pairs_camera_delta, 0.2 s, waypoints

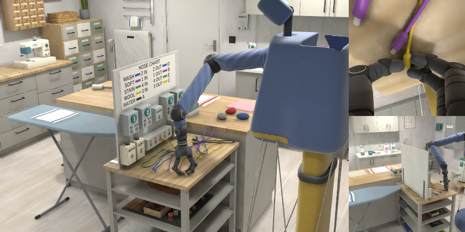R 64 341 2521, 10 98 20, 90 -17 41, 6, tips 0 -15 158, 15 15 160, -15 11 160. Base. Camera 1134, -2 -95 -32

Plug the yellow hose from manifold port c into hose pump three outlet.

position x=+6 y=-1 z=+2 rotation rx=+0.3 ry=-4.3 rz=-1.5 grip=-6 thumb thumb_x=+0 thumb_y=+6 thumb_z=-3 index index_x=+0 index_y=-7 index_z=-3 middle middle_x=+0 middle_y=-5 middle_z=-2 | base forward=+0 left=+0 turn_left=+0.0
